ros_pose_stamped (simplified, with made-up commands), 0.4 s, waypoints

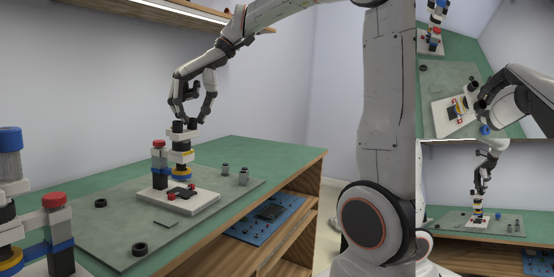R 565 34 247, 5 2 -100, 47 88 4, 19, tips 21 46 176, 34 87 178, 9 85 177, -14 57 86, -30 57 78. Base. Camera -117 462 359, 80 -56 -21, -57 -82 1
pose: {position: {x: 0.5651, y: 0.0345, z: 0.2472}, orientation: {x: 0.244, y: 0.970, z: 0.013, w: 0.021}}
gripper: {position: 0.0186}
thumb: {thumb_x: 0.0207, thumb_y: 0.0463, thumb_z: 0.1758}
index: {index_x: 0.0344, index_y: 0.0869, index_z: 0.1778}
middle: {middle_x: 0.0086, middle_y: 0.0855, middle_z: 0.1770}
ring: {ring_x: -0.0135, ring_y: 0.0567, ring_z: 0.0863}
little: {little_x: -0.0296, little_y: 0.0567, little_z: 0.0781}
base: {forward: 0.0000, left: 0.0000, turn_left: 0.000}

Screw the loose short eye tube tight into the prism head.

pose: {position: {x: 0.5630, y: 0.0341, z: 0.2480}, orientation: {x: 0.499, y: 0.866, z: 0.023, w: 0.025}}
gripper: {position: 0.0036}
thumb: {thumb_x: 0.0226, thumb_y: 0.0534, thumb_z: 0.1737}
index: {index_x: 0.0333, index_y: 0.0814, index_z: 0.1761}
middle: {middle_x: 0.0086, middle_y: 0.0821, middle_z: 0.1760}
ring: {ring_x: -0.0146, ring_y: 0.0584, ring_z: 0.0810}
little: {little_x: -0.0301, little_y: 0.0585, little_z: 0.0732}
base: {forward: -0.0001, left: 0.0000, turn_left: 0.000}
